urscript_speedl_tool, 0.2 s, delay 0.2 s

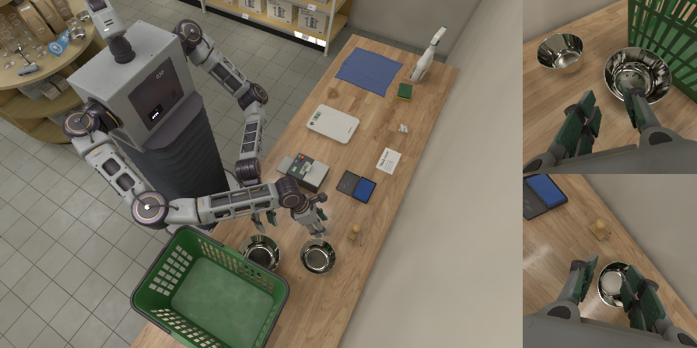R 159 1021 350, 51 84 -18, -1 -20 -98, 50. L -34 1083 383, 23 77 -59, -82 -17 -55, 43. Camera 1205, -4 88 48, 100 5 0

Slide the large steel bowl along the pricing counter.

speedl(in_tool([0.010, 0.004, 0.003, -0.04, -0.04, 0.10]), a=5) # right
rq_move(142) # right
speedl(in_tool([0.010, 0.004, 0.143, 0.01, 0.07, -0.05]), a=5) # left
rq_move(158) # left
